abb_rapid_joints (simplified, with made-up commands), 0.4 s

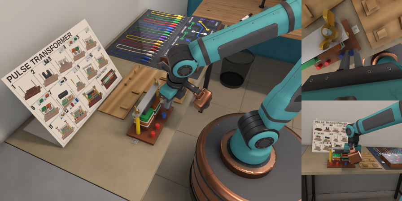R joints -1 -19 133 -8 59 -131, 459 -22 44, 13 -12 -98, -70 -71 0, 14. Camera 575 638 726, -5 -71 -70, -100 8 0
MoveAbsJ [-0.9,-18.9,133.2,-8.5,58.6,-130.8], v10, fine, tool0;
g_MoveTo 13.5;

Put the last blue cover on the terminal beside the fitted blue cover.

MoveAbsJ [-0.9,-18.7,133.3,-8.5,58.3,-130.8], v10, fine, tool0;
g_MoveTo 0.2;
